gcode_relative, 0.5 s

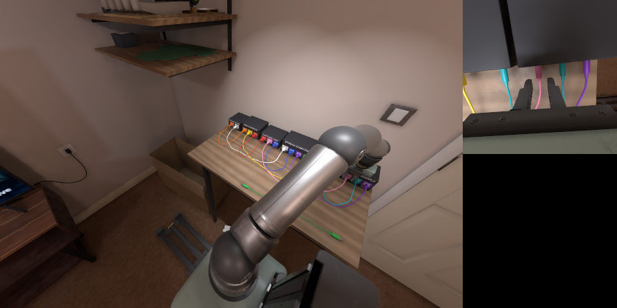R -189 -647 65, -1 -18 -98, -100 4 0, 25. Base. Camera -17 85 684, 44 -56 -70, -79 -61 0

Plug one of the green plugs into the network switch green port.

G91 G1 X-10.4 Y107.4 Z20.9 A0.1 B-0.2 C-27.3 S24.5
